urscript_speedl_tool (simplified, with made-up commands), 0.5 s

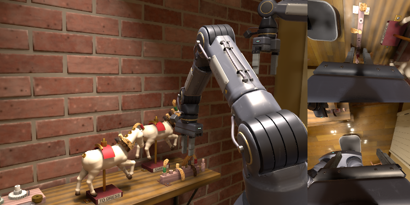R 414 -2 1010, 0 100 0, 79 0 61, 110. L 139 320 1043, -2 100 2, -61 -3 79, 26. Base. Camera 423, 0 12 99, 100 -2 0

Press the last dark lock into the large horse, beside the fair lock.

right: speedl(in_tool([0.000, 0.000, 0.000, 0.00, 0.00, 0.00]), a=5)
right: rq_move(0)
left: speedl(in_tool([-0.026, -0.002, 0.071, 0.00, 0.00, 0.00]), a=5)
left: rq_move(195)
set_base([0.000, 0.000, 0.000])
